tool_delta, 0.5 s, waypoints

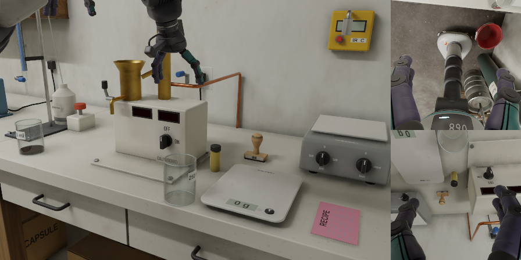R -31 93 633, 16 93 34, -91 1 42, 78, tips 0 -45 96, 8 44 97, -8 44 97. L -216 -25 606, 0 100 0, 89 0 -46, 83, tips 0 50 96, 8 -49 97, -8 -49 97. Camera 1169, 0 29 96, 100 -1 0

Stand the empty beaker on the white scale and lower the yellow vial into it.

R525501560i500500500m500500500 L500500566
